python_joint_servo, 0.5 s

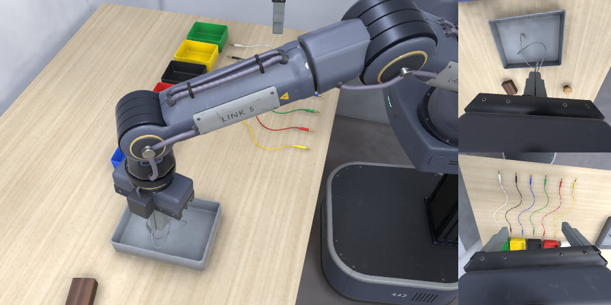R joints -25 37 17 82 -26 77 49, 445 18 238, 0 0 -100, 0 100 0, 110. L joints 20 51 -5 44 -15 73 51, 613 476 129, 8 4 -100, -95 31 -7, 0. Torso joints 497. Camera 428 807 727, 11 -63 -77, -99 -13 -4
right.servo_j([-0.442, 0.642, 0.288, 1.436, -0.450, 1.346, 0.854])
right.gripper.move(0.110)
left.servo_j([0.345, 0.886, -0.095, 0.762, -0.257, 1.269, 0.898])
left.gripper.move(0.000)
torso.move(0.497)

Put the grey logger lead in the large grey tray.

right.servo_j([-0.443, 0.641, 0.288, 1.437, -0.450, 1.346, 0.855])
left.servo_j([0.293, 1.114, -0.141, 0.538, -0.216, 1.215, 1.235])
